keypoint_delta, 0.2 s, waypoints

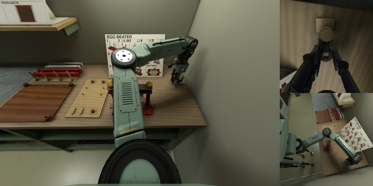R 250 436 515, 0 100 0, 12 0 -99, 26. Base. Head 0 48. Camera 475, 0 74 67, 100 0 0

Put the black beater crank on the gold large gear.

R469471484498500488502500512 B500500500 E500500
